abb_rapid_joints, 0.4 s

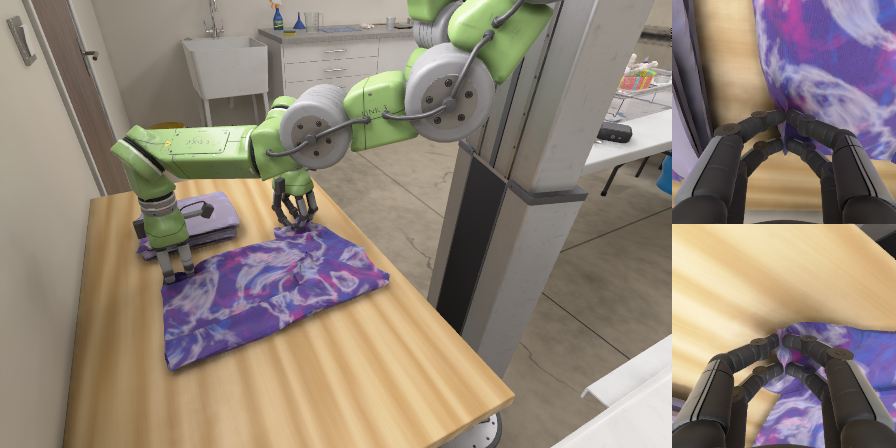R joints -14 -40 47 91 139 123 14, 325 -134 15, -2 2 -100, -73 69 3, 0, tips 19 -10 144, 18 6 142, -18 8 143, -18 -8 143. L joints -21 24 35 25 30 -101 -17, 572 13 16, -1 4 -100, -34 94 3, 0, tips 19 8 144, 18 -6 143, -18 -6 143, -18 9 144. Torso joints 766. Base. Camera 365 610 518, -15 -81 -57, -98 18 1
T_ROB_R: MoveAbsJ [-13.5,-39.7,46.5,91.3,138.8,122.8,14.4], vmax, fine, tool0;
T_ROB_R: g_MoveTo 0.0;
T_ROB_R: Set_thumb [18.6,-10.4,144.2];
T_ROB_R: Set_index [18.4,5.6,142.4];
T_ROB_R: Set_middle [-18.4,7.7,143.2];
T_ROB_R: Set_ring [-18.4,-8.0,143.0];
T_ROB_L: MoveAbsJ [-21.4,23.7,34.8,24.6,29.6,-101.2,-17.4], vmax, fine, tool0;
T_ROB_L: g_MoveTo 0.0;
T_ROB_L: Set_thumb [18.6,8.4,144.1];
T_ROB_L: Set_index [18.4,-5.8,142.9];
T_ROB_L: Set_middle [-18.4,-6.5,143.2];
T_ROB_L: Set_ring [-18.4,8.8,143.7];
Set_torso [765.9];
Set_base [0.0,0.0,0.0];

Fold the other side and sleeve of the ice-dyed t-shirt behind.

T_ROB_R: MoveAbsJ [-13.9,-39.8,47.0,91.4,138.3,123.6,14.4], vmax, fine, tool0;
T_ROB_R: Set_thumb [18.6,11.7,131.9];
T_ROB_R: Set_index [18.4,-21.4,125.8];
T_ROB_R: Set_middle [-18.4,-22.4,124.2];
T_ROB_R: Set_ring [-18.4,21.9,124.7];
T_ROB_L: MoveAbsJ [-21.5,23.5,35.3,24.6,29.8,-101.7,-17.2], vmax, fine, tool0;
T_ROB_L: Set_thumb [18.6,-13.5,131.1];
T_ROB_L: Set_index [18.4,22.2,125.3];
T_ROB_L: Set_middle [-18.4,24.5,123.2];
T_ROB_L: Set_ring [-18.4,-22.4,124.4];
Set_base [0.0,0.1,0.0];
